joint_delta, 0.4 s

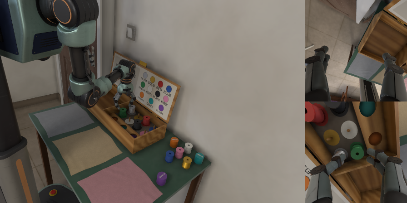R joints 6 -7 93 -7 -99 -139, 450 -197 120, 0 0 -100, -75 66 0, 51, tips 0 -35 145, 12 34 146, -12 33 147. L joints 30 -7 84 -7 -114 91, 559 189 258, 0 0 -100, 0 -100 0, 126, tips 0 75 145, 12 -74 147, -12 -74 147. Torso joints 880. Base. Camera -405 -691 736, 81 31 -50, 42 -90 13

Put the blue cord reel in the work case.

R448646593647460571501t500500500i500501500m500500500 B500500500
